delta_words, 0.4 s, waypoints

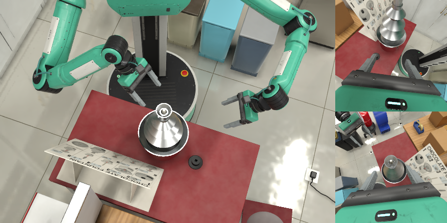R -41 1245 609, 52 78 -35, -55 -1 -83, 85. L 248 1385 590, -72 70 -3, -3 0 100, 85. Camera 1683, 2 92 40, 100 -2 0

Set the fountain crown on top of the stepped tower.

R left 25 up 38 away 16 tipaway 0 L right 0
